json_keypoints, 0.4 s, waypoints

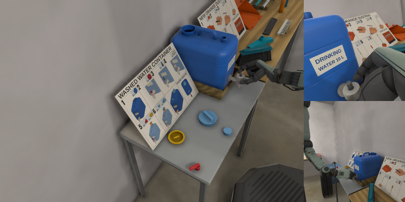R 489 -94 95, 64 52 -57, 71 -68 17, 31, tips 20 20 148, 20 90 150, 8 52 85, -13 50 74. Camera -21 787 935, 59 -38 -71, -62 -77 -10
{"arm": {"points": [412.6, -157.1, 163.3, 470.8, -76.8, 91.0, 507.4, -111.8, 100.0], "thumb": [19.6, 20.2, 148.3], "index": [19.8, 89.5, 149.9], "middle": [7.9, 52.0, 85.1], "ring": [-13.3, 49.5, 74.0]}}

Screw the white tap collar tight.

{"arm": {"points": [436.1, -174.8, 166.4, 469.2, -83.9, 91.3, 512.8, -105.9, 100.2], "thumb": [19.6, 22.5, 148.3], "index": [19.9, 89.6, 149.5], "middle": [7.9, 52.5, 88.6], "ring": [-13.3, 48.7, 79.8]}}
